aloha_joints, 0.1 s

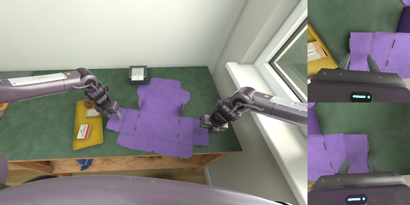R joints 78 56 -106 103 -58 -6 138, 430 -218 28, 1 17 -98, -7 -98 -17, 52. L joints 82 54 -110 92 -58 2 123, 469 259 28, -1 -17 -99, -9 -98 17, 53. Torso joints 791. Base. Head 6 54. Camera 128 8 672, 58 6 -81, 10 -100 0
[1.432, 0.940, -1.924, 1.612, -1.006, 0.038, 2.139, 0.48, 1.357, 0.975, -1.852, 1.796, -1.009, -0.103, 2.408, 0.48, 0.791, 0.000, 0.000, 0.000, 0.098, 0.948]

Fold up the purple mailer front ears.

[1.441, 0.938, -1.894, 1.676, -1.026, 0.023, 2.215, 0.46, 1.379, 0.976, -1.841, 1.775, -1.030, -0.055, 2.362, 0.45, 0.791, 0.000, 0.000, 0.000, 0.098, 0.948]
